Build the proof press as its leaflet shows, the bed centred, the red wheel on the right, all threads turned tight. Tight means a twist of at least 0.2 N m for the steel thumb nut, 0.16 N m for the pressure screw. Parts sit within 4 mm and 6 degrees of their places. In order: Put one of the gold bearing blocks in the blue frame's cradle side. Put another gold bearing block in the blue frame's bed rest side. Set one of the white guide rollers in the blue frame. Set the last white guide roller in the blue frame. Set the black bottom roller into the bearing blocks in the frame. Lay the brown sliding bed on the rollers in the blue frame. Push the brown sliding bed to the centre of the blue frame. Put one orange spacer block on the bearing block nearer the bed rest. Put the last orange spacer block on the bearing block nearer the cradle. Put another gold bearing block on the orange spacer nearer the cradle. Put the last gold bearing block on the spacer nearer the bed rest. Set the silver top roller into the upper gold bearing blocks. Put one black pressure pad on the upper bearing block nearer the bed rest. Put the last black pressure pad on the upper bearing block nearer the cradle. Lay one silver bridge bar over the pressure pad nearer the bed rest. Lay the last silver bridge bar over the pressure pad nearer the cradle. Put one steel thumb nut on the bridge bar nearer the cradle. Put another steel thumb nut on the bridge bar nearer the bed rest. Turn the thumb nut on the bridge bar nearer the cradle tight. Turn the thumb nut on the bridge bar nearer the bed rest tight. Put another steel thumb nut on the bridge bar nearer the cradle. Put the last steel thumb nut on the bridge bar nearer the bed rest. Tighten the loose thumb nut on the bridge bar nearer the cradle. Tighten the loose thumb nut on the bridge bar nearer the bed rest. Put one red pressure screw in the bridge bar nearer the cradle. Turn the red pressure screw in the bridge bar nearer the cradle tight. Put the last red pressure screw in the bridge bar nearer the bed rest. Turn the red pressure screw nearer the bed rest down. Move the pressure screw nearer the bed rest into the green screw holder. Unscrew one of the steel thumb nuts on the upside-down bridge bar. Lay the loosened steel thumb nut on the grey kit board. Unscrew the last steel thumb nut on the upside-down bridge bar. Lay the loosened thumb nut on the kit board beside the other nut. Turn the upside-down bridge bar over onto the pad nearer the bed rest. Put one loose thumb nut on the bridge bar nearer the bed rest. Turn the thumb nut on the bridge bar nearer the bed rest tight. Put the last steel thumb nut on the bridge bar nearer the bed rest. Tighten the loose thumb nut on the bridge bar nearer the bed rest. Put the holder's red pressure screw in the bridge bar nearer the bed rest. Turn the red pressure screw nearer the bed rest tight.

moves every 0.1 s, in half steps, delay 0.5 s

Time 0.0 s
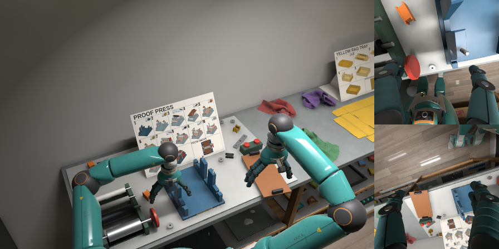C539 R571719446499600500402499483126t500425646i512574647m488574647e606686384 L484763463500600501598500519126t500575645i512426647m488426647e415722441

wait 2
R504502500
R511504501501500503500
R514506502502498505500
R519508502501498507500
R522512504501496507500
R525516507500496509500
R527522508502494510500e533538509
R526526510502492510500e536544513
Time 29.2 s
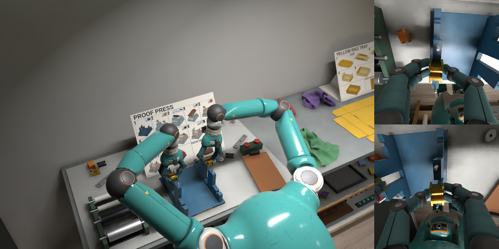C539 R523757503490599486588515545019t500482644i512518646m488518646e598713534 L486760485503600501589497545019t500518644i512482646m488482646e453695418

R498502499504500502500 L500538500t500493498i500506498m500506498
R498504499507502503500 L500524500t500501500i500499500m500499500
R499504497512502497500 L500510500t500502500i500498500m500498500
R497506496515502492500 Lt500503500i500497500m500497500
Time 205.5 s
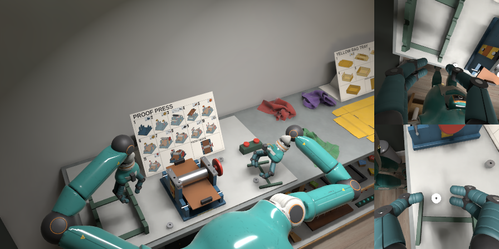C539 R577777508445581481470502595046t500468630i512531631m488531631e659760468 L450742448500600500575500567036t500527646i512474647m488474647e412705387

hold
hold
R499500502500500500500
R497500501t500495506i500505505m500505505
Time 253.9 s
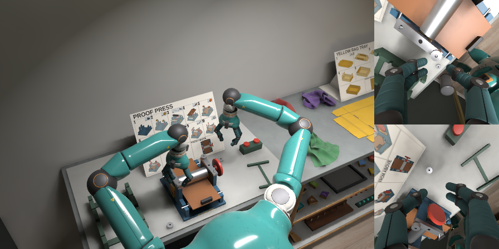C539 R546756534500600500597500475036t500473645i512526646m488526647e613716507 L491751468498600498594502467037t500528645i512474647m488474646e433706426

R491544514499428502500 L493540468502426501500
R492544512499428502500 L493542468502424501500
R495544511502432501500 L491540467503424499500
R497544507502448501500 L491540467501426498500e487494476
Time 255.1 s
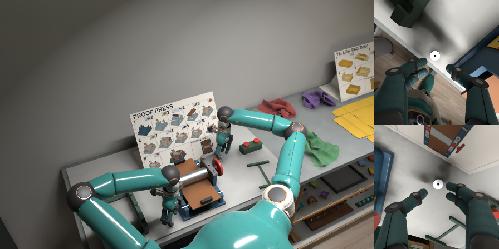C539 R542782540499600500555501584036t500473645i512526646m488526647e611725511 L486778448499600501536500593037t500528645i512474647m488474646e422705413

R496540509t500504500i500496500m500496500 L483538508t500496500i500504500m500504500
R497544507501500498500t500511500i500488500m500488500 L488542507t500488500i500512500m500512500
R498534504t500511500m500488500 L496534503500500500500t500488500i500512500
R502520501t500503500i500499500m500498500 L500520500t500494500i500505500m500504500
Rt500506498i500496498m500495498 Lt500493497i500506498m500506498
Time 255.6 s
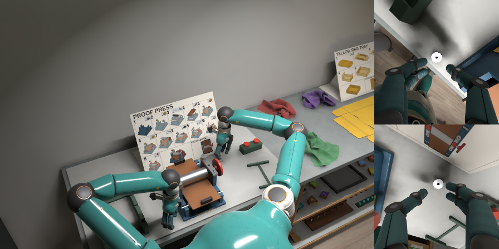C539 R542782540499600500555501584036t500473645i512526646m488526647e611725511 L486780448500600501532499595037t500528645i512474647m488474646e422706413

R500498500t500517492i500488495m500488495 L500500500t500483492i500513494m500513494
R500494500t500526486i500479491m500479491 L500496500t500474486i500520491m500520491
Rt500525487m500479491 L500494500t500474486i500521491m500521491
Ri500479491m500478490 Li500521491m500521491
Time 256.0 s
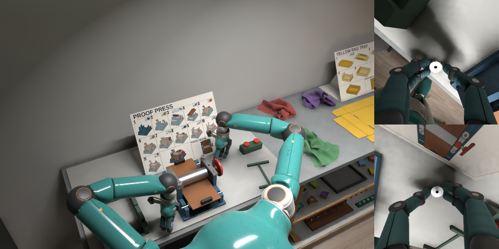C539 R542790541500600500555500584019t500481645i512517647m488518647e610728512 L484788449500600500531500595019t500519646i512482647m488482647e421711415

hold
hold
R501462498500484500500t500519492i500484494m500483493e500480496 L500466500500480500500
R499426493500464500500t500516493i500486495m500485494 L499430502500458500500e509452476
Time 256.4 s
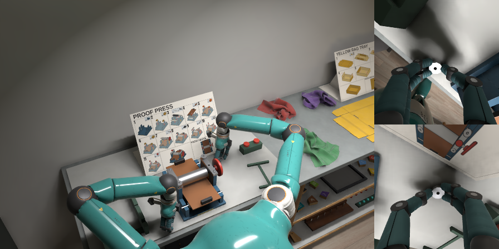C539 R542790541500600500555500584014t500485644i512516645m488516646e610728512 L484789449500600500531500595014t500515644i512484646m488484646e421711415

R496406480500442500500 L499414506500440500500
R494406466500426500500 L499416515500426500500
R488412450501420498500 L498420528500420500500
R484420435499418497500t500519491i500484493m500483493 L498424537497420501500
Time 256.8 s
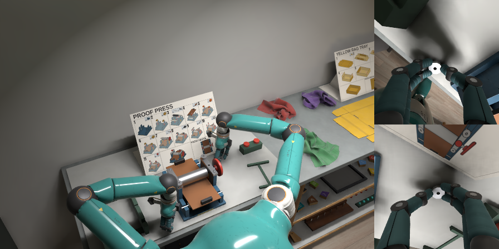C539 R542789541500600500553500585013t500485643i512515645m488516646e610728512 L484788449500600500529500596013t500515644i512485646m488485646e421711415

R482428421498418499500t500521490i500483492m500482492 L500432547498420499500e532458502
R480434411500420500500t500522489i500482492m500481492 L500438555500418500500
R479438404501420498500t500524487i500480491m500479491 L497444567502418501500
R477444403499420497500e471472500 L495452575502420501500
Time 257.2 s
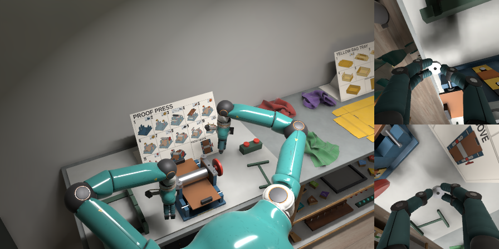C539 R541769536499600500509500600014t500485644i512515646m488516646e610721510 L483769451500600500481500598013t500515644i512485646m488485646e423701409

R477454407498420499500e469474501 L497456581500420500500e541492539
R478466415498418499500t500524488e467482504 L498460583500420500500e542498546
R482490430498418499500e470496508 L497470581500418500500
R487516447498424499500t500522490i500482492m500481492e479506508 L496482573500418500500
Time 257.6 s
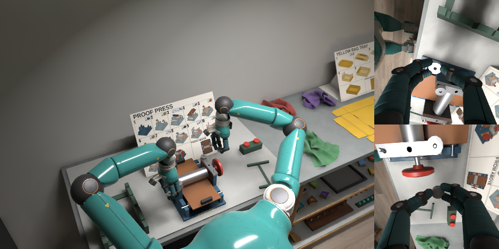C539 R536753518500600501449499586014t500485644i512515645m488516646e608716509 L483754462501600500427501568013t500515644i512485646m488485646e429692410

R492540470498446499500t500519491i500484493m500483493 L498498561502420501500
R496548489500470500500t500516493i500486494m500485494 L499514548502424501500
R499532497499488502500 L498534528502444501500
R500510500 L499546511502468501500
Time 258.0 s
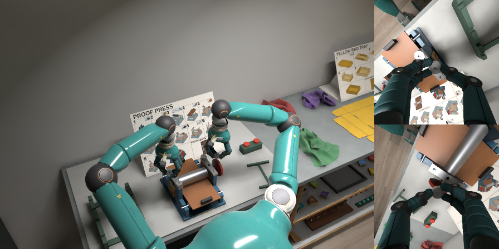C539 R531743498500600500408500539013t500485644i512515645m488516646e601711510 L483744480501600500401501513013t500515644i512485646m488485646e439689418

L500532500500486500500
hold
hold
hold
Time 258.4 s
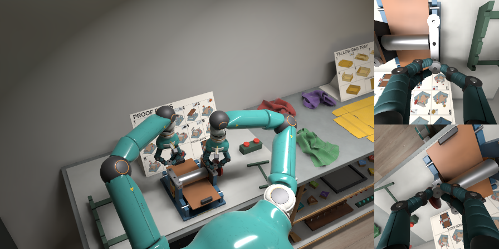C539 R530752492500600500400500505014t500485644i512515645m488516646e598714512 L482745493501600500410501456013t500515644i512485646m488485646e448689425

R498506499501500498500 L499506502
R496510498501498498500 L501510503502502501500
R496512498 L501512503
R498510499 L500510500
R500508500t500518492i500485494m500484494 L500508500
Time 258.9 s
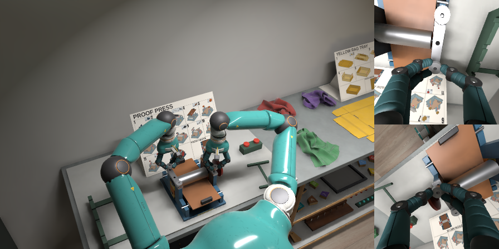C539 R530752492499600500400499505014t500485644i512515645m488516646e599715512 L482751493501600501415501447013t500515644i512485646m488485646e448690427

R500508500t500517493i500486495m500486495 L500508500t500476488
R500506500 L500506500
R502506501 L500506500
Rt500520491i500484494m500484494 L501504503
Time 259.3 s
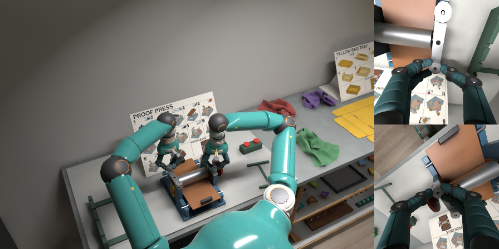C539 R529754491500600500400500504014t500485644i512515645m488516646e598715512 L482753493500600502414501448013t500515644i512485646m488485646e447691427

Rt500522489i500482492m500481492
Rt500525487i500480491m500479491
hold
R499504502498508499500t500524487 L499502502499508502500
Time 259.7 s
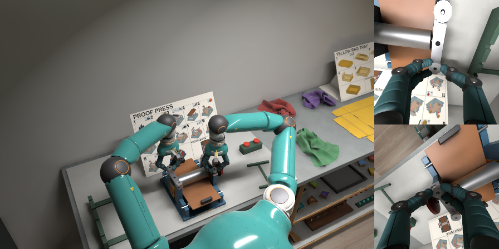C539 R529755491500600500400500504014t500485644i512515645m488516646e599716512 L482754493501600501414501448013t500515644i512485646m488485645e447691427

R500502500498548499500 L501500503499548502500
R498500499500590500500e505482494 L500498504497590501500
R498502499500610500500 L502498505498608499500
R498502499499614502500 L502500505500612500500
R498502499499614502500t500522488i500482492m500482492e503484493 L502500505502614501500
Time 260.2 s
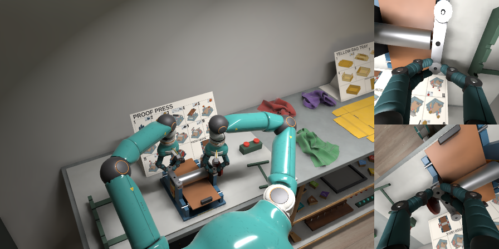C539 R529755491500600500400500505013t500485644i512515645m488515646e599716512 L482754493501600501414501449013t500515644i512485646m488485645e447692427

R498502499499614502500t500523488i500481492m500481492 L503500504500614500500
R498502499499614502500t500522489i500482492 L503500504500614500500
R497502501500614500500t500518492i500485494m500485494e501484494 L503500504501614498500e495516506
R497502501500614500500t500520490i500483493m500483493 L505500504501614498500
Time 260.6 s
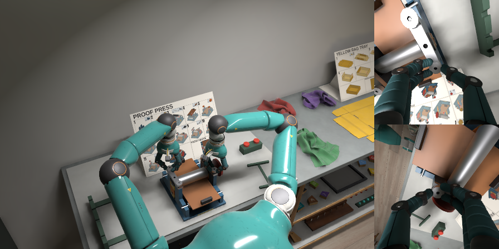C539 R529756491500600500425500566013t500485644i512514645m488515646e599714511 L482754494500600500401500512013t500516644i512485646m488486645e445696429

R497502501499614502500t500523488i500481492m500481492 L505500504502614501500
R497502501499614502500t500524487i500480491m500479491e505486494 L505500503502614501500
R497502501499614502500 L504500502501612498500
R499502502499614502500 L504500502501612498500
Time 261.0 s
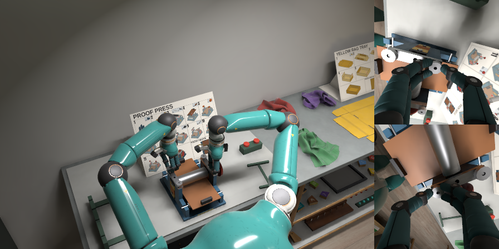C539 R529756491500600500501500600013t500485644i512515645m488515646e600711510 L482754494500600500445500584013t500515644i512485646m488486645e443701431

R499502502499614502500e504484491 L504500502500614500500
R499502502499614502500 L504500500500614500500
R500502500501614503500 L504500500501614498500
R500502500499614502500 L504500500501614498500e496512503
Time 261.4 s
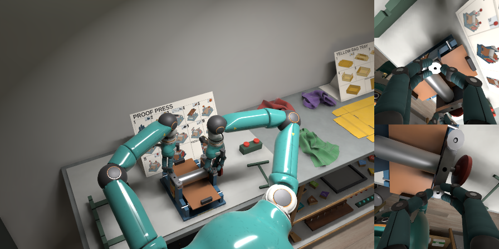C539 R528756491500600500577500564013t500485644i512515645m488516646e600707508 L483754494500600500528500596013t500515644i512485646m488485645e442705433

R500502500499614502500 L503500499501614498500
R500500500499614502500e504484491 L502498501501614498500
R500500500499612502500 L502498501501612498500
R501502498501614503500 L502500501501612498500
